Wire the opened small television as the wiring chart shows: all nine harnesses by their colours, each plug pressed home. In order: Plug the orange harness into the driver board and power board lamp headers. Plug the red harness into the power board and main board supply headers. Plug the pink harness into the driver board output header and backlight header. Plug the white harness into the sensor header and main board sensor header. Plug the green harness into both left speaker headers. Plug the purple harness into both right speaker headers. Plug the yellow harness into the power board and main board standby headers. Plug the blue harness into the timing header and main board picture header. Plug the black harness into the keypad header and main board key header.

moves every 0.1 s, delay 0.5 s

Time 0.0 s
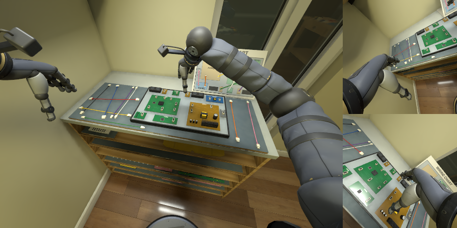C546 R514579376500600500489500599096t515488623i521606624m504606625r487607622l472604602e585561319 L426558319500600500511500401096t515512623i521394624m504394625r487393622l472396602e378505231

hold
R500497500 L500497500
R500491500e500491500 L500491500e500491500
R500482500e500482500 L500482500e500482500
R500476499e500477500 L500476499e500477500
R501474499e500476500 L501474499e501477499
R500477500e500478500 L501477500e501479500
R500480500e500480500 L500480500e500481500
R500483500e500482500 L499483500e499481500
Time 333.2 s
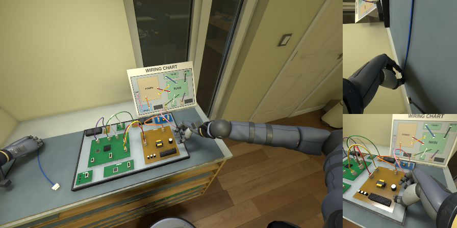C546 R509632340443581483472500596021t515522624i515572625m507544574r490541566l479539560e616576294 L322651342451561562421500438006t514467624i515435626m506457573r490460565l478461558e372591243

L512474514495490497500m500500497l500499498
L513470517494489496500m500500497r500499498l500499498
L514468518494488495500m500500497r500499498
L514467518494488495500
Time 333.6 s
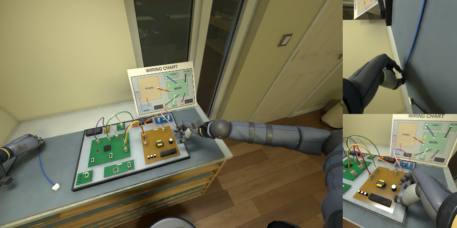C546 R509632340444581483472500596021t515522624i515572625m507544574r490541566l479539560e616577294 L324648344449564557425500434006t515468625i516437626m506456569r490460561l479460555e370587241

L516465519493487495500m500499498r500499499l500499499
L516461521492485495500
L516459521492483495500t501488497i502511497r500499499
L515458519493483495500t501489497i502510497r499499499
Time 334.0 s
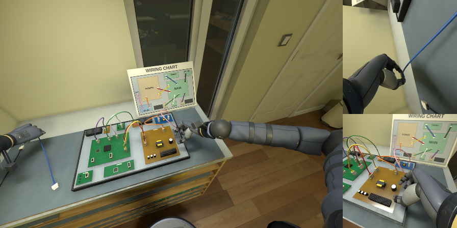C546 R509632340444581483472500596021t515522624i515572625m507544574r490541566l479539560e616577294 L329635351445572542437497422007t515469625i515436626m507456565r490459558l479459552e366575243

L514459514493485495500i502511497r499499499
L512461508494487495500t501487496i502513496
L508464500495489496500t501489497i501510497
L505466492495491496500
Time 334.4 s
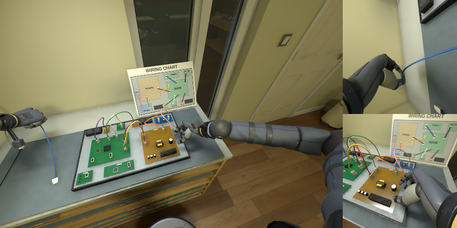C546 R509632340444581483472500596021t515522624i515572625m507544574r490541566l479539560e616577294 L335621358443579525452493413007t515469625i515436626m507455563r490458557l478458551e367569251

L504468485496493496500
L504470479497494496500t501490497
L505471474498496497500e492486481
L507473470499498497500t501489497i501511497
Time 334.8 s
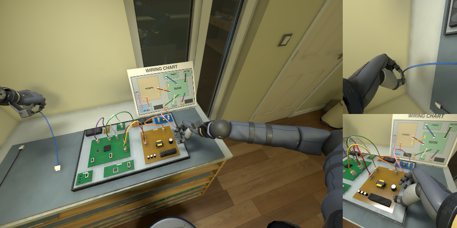C546 R509633340444581483472500596021t515522624i515572625m507544574r490541566l479539560e616577294 L341604362446584505471487405007t514468624i516436626m507455563r490458556l478458551e369565260

L511475468500499497500t501487496i502513496
L516476468501499497500t502485496i503515496
L522478470501500496500t502483495i503517495
L527478473502500496500t502481494i503519494
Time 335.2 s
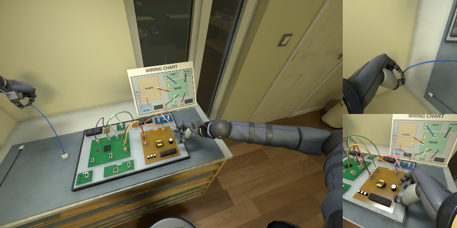C546 R509632340444581483472500596021t515522624i515572625m507544574r490541566l479539560e616576294 L343589353451587495481484403007t514468624i515436626m507455563r489458556l478458551e367559256

L534478477502500496500t502480493i503521492
L540479480502500495500
L544479483503500495500
L546479485503500495500i502520493
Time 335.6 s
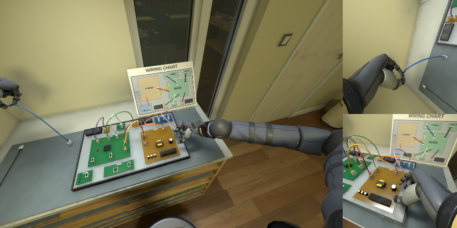C546 R509632340444581483472500596021t515522624i515572625m507544574r490541566l479539560e616576294 L349579341454589495481485403007t515468624i516436626m507455563r489458556l478458551e364556244

L548480486503500495500
L549480486503500495500
L549479486503500495500
L548479485503500495500e503492512
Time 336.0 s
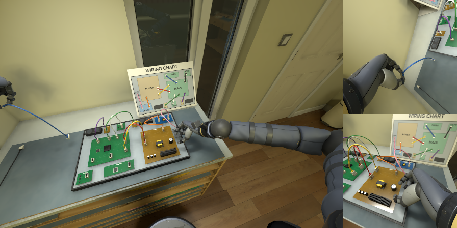C546 R509632340444581483472500596021t515522624i515572625m507544574r490541566l479539560e616576294 L364570331460592499481490402006t514468624i516437626m507455563r489458556l478458551e363554237

L548479485503500495500e502491514
L548480485503500495500e504490519
L548480486503500496500e506491527
L548480486503500496500e508490531
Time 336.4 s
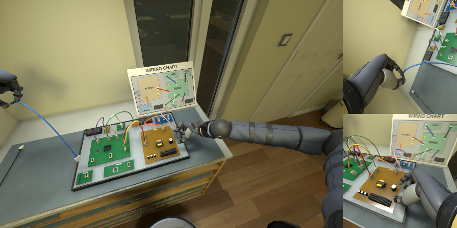C546 R509632340444581483472500596021t515522624i515572625m507544574r490541566l479539560e616576294 L385561325466594504481497402007t514468624i515437626m507455563r489458556l478458551e363553239

L548480486503500495500e509487531
L547480486503500495500e513481532
L546484487502499495500e514475528
L545489490501498495500e514468520
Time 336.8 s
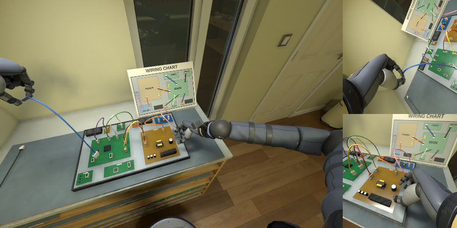C546 R509633340444581483472500596021t515522624i515572625m507544574r490541566l479539560e616577294 L409552318472596509481504402007t514468624i515437626m507455563r489458556l478458551e364549247

L542496493501496495500e516468518
L540502497501494495500e518471519
L538509501500493494500e519474518
L536515504498491494500e521475518
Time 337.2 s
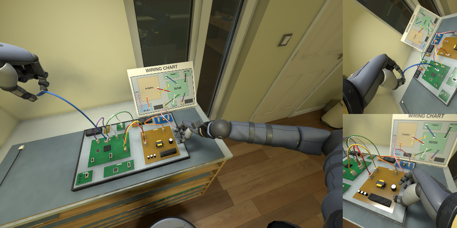C546 R509632340444581483472500596021t515522624i515572625m507544574r490541566l479539560e616576294 L427544312478597514482510402007t514468624i515437626m507455563r489458556l478458551e369541260

L533521507497489494500e523482523
L531526510497488493500e524487524
L528529512497488494500e522489522
L523530513497488494500e521495522
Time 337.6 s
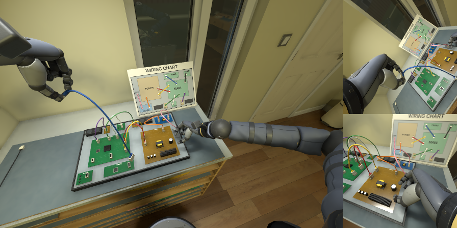C546 R509632340444581483472500596021t515522624i515572625m507544574r490541566l479539560e616577294 L447544310485598513491512401007t514468624i515437626m507455563r489458556l478458551e377528268

L519529512497489495500
L515525511498491496500t502483495i503517495
L512520509498493496500t502489497i502512497
L510516507498494497500t501490497i501510497
